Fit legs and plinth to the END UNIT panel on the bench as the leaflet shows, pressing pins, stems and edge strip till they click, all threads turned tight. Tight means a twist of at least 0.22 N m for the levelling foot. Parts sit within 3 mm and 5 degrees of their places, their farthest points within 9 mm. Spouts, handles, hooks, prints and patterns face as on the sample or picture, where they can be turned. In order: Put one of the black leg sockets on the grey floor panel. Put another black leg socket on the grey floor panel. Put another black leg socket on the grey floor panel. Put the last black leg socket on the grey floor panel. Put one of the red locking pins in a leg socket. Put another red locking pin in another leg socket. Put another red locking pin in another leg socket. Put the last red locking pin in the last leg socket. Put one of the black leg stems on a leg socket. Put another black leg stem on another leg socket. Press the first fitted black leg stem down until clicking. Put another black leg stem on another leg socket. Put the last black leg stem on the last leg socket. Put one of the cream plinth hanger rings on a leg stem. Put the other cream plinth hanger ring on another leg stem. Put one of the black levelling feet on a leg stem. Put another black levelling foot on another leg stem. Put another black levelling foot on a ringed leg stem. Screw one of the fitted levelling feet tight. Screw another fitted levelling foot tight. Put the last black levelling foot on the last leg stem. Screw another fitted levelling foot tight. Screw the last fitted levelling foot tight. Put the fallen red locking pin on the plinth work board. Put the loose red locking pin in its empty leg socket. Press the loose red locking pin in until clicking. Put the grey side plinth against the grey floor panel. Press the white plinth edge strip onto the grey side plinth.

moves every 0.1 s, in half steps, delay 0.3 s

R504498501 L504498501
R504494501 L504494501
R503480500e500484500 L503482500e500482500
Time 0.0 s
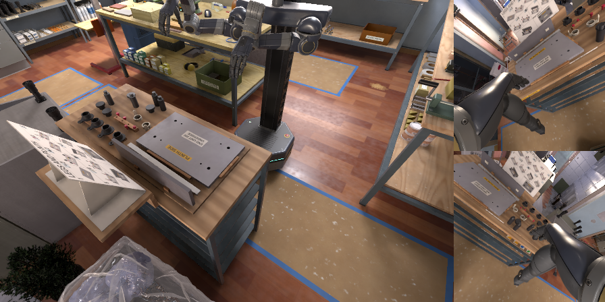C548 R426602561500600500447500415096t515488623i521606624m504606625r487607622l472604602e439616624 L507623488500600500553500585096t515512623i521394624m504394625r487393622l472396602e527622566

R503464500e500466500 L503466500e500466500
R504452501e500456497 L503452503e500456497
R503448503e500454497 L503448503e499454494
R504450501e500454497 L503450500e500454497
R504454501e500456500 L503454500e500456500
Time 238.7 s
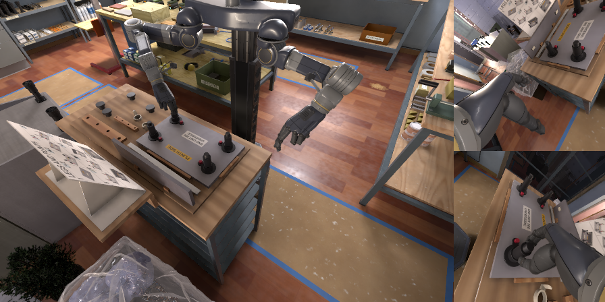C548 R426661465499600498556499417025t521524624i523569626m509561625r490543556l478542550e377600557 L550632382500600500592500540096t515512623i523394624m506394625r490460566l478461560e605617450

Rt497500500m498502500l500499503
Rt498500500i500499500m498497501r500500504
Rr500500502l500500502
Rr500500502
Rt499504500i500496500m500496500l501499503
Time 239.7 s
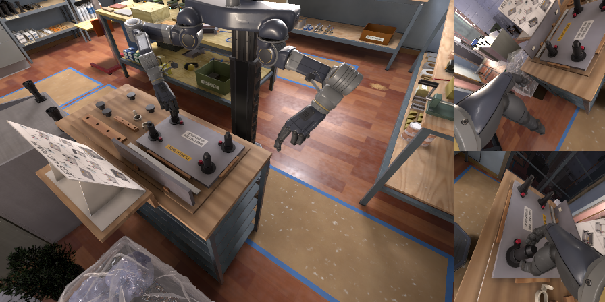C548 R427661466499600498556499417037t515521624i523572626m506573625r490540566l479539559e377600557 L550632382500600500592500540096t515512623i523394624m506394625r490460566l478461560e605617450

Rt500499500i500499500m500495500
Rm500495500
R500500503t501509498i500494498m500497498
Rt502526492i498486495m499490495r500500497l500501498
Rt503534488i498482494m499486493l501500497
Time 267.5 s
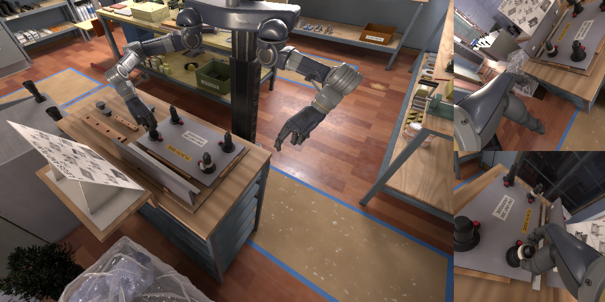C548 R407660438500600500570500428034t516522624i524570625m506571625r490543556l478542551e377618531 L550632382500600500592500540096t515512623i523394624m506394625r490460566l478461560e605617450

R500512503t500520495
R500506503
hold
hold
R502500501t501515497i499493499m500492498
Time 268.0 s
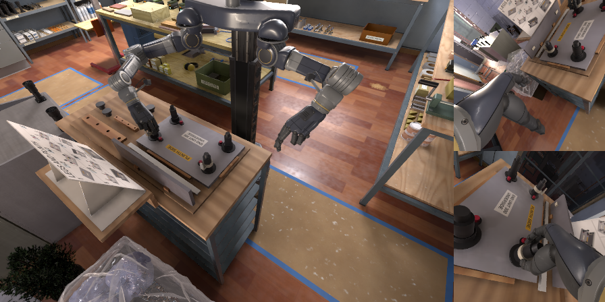C548 R407666438500600500570500428034t515522624i524570625m506571625r490543556l478542551e378622531 L550632382500600500592500540096t515512623i523394624m506394625r490460566l478461560e605617450

Rt500505499i500498499m500497499
R499502502t500499500i500501500m500501500
R499498502
R500488503t500499500i500502500m500502500
R499472504t500498500i500503500m500503500e496482499
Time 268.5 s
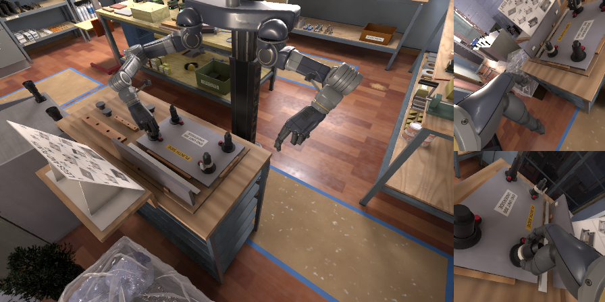C548 R407666438500600500570500428035t514521624i524570625m506571625r490543556l478542551e378622531 L550632382500600500592500540096t515512623i523394624m506394625r490460566l478461560e605617450

R498448509t500492500i500508500m500508500r500499502l500499501e493468499
R497428513t501490500i500510500m500510500r500498504e492460504
R495426522500498500500l500498505
R490434531r500499506l500499503
R483452546500496500500l501498504
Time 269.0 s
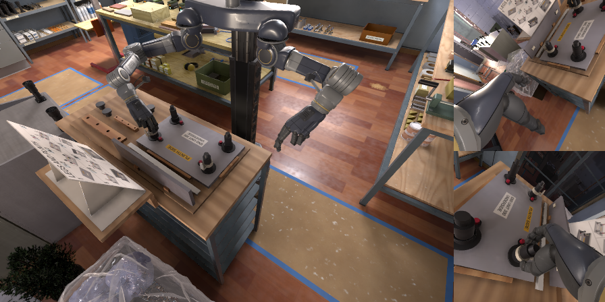C548 R406660439500600500570500428044t514517624i524575625m506576625r490543556l478541551e377618532 L550632382500600500592500540096t515512623i523394624m506394625r490460566l478461560e605617450

R480472559500494500500r500500504l501499503
R479494563500494500500e500504550
R479512563501496498500r500500502l500500502e503512552
R475530570501494498500e507520563
R472544581500490500500
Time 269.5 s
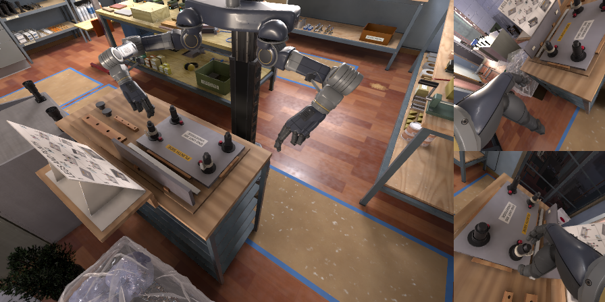C548 R403645449499600500572500430059t515509624i524583625m506584625r490541564l479539557e376612539 L550632382500600500592500540096t515512623i523394624m506394625r490460566l478461560e605617450

R468548588500490500500r500500501l500501501
R468548588500492500500
R471548588500492500500e529528568
R472546581502492501500
R479536563502494501500
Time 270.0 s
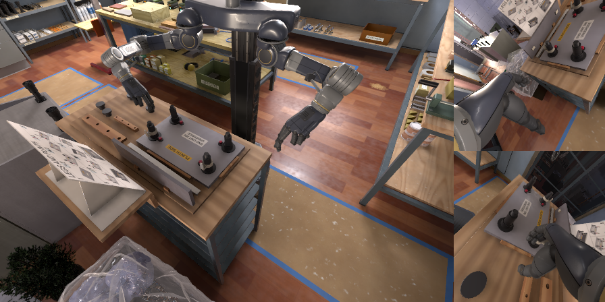C548 R396654469500600500576500436059t515509624i524583625m506584625r490541566l478539559e379620558 L550632382500600500592500540096t515512623i523394624m506394625r490460566l478461560e605617450

R486524545501496498500
R491514529500496500500
R493508518
R497504510
R499502507
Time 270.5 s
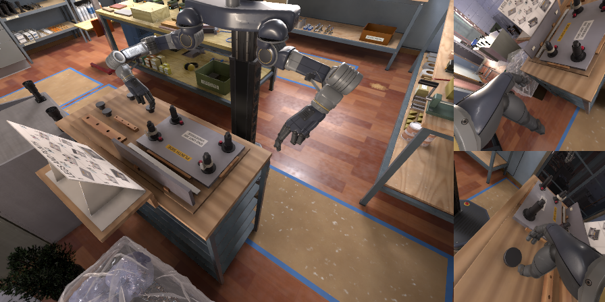C548 R389665488500600500580500440059t515509624i524583625m506584625r490541566l478539560e387626573 L550632382500600500592500540096t515512623i523394624m506394625r490460566l478461560e605617450

hold
hold
hold
hold
hold
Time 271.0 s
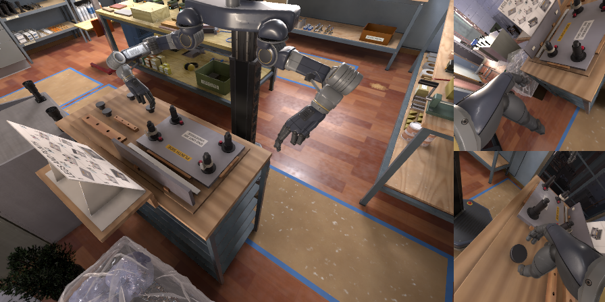C548 R388666490500600500581500441059t515509624i524583625m506584625r490541566l478539560e388627575 L550632382500600500592500540096t515512623i523394624m506394625r490460566l478461560e605617450

hold
R502508504
R504516508
R507522511
R508526509t500504500i500495500m500496500e506506505
R503524505t500505500i500494500m500495500
R500518503t500505500m500495500
Rt500504500i499495500m501495500
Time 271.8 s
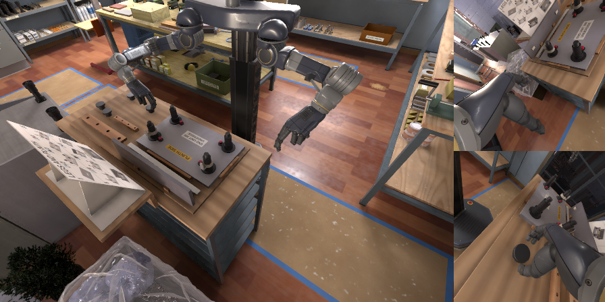C548 R389669491500600500581500441059t515509624i524583625m506584625r490541566l478539560e389629576 L550632382500600500592500540096t515512623i523394624m506394625r490460566l478461560e605617450

Rt500504500i500496501m501495500
Rt500504500i500496500m500495500
Rt500499500i500499500m500495500
Rt500501500i500499500m500499500
R500500503t500507499i499497500m500498499r500500499l501500499
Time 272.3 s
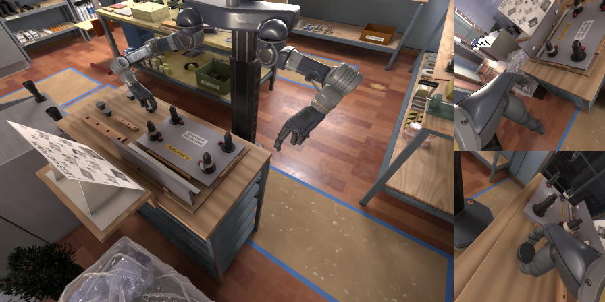C548 R389674492500600500581500441045t515515624i524575625m507576625r490541566l478539560e390630576 L550632382500600500592500540096t515512623i523394624m506394625r490460566l478461560e605617450

Rt501514498i499494499m500496498r500500497l501500497
Rt501516498i499492499m500494498
Rr500500497l500500497
Ri499491498m500493498r500500497l500500498
R502498501l500500498
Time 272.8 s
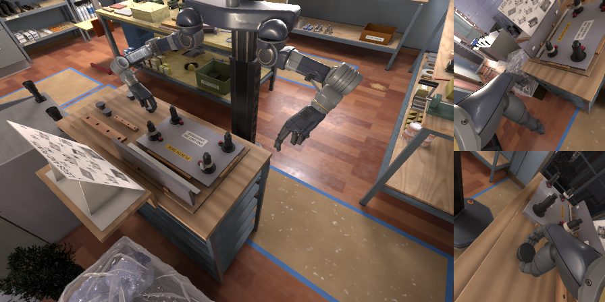C548 R389674492500600500581500441042t515517624i524574626m506574625r490541565l479539558e390630576 L550632382500600500592500540096t515512623i523394624m506394625r490460566l478461560e605617450

R502486501t501515497r500500497l501501498
R502474501
R503462500i499492499r500500497l500501498
R505456497
R514452483
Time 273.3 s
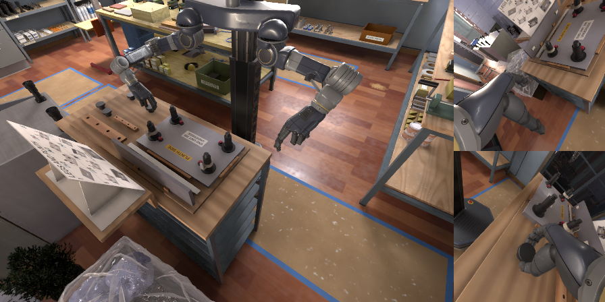C548 R389672492500600500581500441041t515517625i524573625m507573625r490540561l479540554e390630576 L550632382500600500592500540096t515512623i523394624m506394625r490460566l478461560e605617450

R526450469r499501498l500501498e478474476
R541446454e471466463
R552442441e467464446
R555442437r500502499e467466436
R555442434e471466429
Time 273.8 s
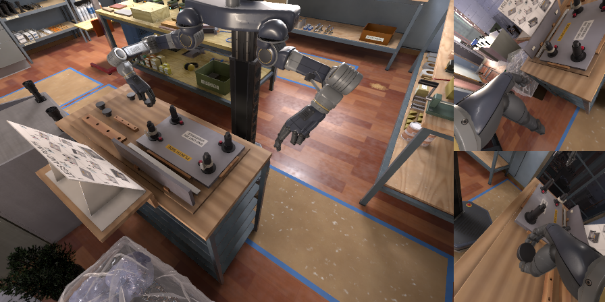C548 R392661488500600500581500441041t515517624i524573626m507573625r490541557l479541552e386625573 L550632382500600500592500540096t515512623i523394624m506394625r490460566l478461560e605617450

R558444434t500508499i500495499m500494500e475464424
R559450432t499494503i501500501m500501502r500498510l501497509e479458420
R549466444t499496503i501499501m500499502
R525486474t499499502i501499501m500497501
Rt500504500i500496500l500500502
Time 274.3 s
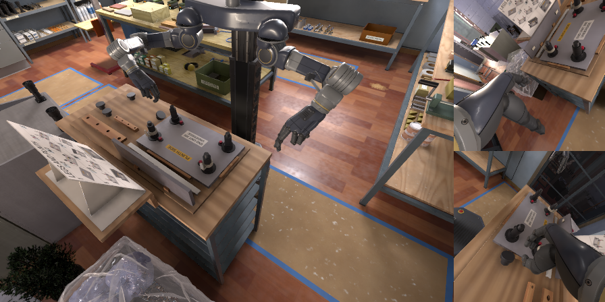C548 R407645470499600500581501441018t516532622i523564624m506566623r490543556l478542551e378614556 L550632382500600500592500540096t515512623i523394624m506394625r490460566l478461560e605617450

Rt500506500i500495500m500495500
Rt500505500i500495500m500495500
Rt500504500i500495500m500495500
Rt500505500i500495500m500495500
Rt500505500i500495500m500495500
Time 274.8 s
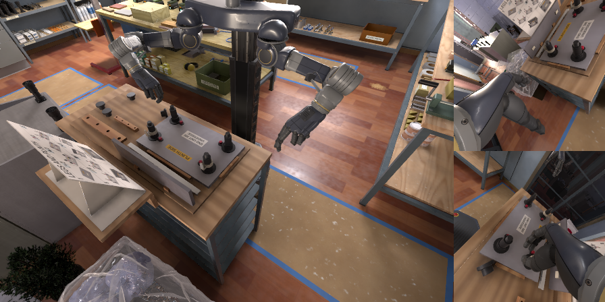C548 R414641462500600500581500441015t515532624i524561625m506562625r490541566l479539560e376611548 L550632382500600500592500540096t515512623i523394624m506394625r490460566l478461560e605617450

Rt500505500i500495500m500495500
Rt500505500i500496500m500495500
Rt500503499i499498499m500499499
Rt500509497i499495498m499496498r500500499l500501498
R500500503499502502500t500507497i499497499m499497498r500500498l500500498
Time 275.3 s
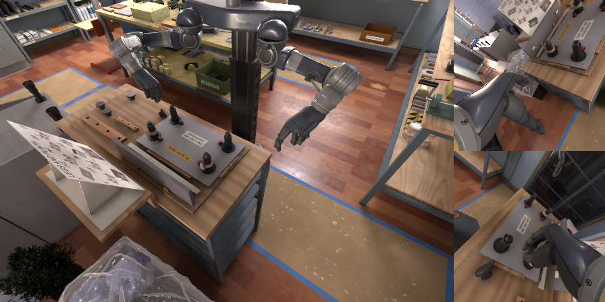C548 R414641462500600500581500441000t515539625i524553626m507554625r490541566l479539560e376611548 L550632382500600500592500540096t515512623i523394624m506394625r490460566l478461560e605617450

R499504507496506502500t500494500i501509501m500509501r500500499l500500499
R500512516495510503500t500476502i502523502m501524502r500500501l500500501
R498522524491518505500t500468501i500529500m500529501
R497528529486526507500m500522500
R496534533484530510500i499512499
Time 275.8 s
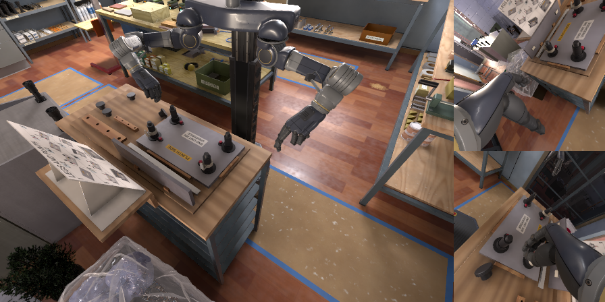C548 R413641463499600498580500439000t515542623i524553625m506553624r490540564l479539558e376611549 L550632382500600500592500540096t515512623i523394624m506394625r490460566l478461560e605617450

R496536536481532510500e533524585
R499536536481532510500e540526583
R499536536484532510500
R497536534484532510500
R496536533481532510500
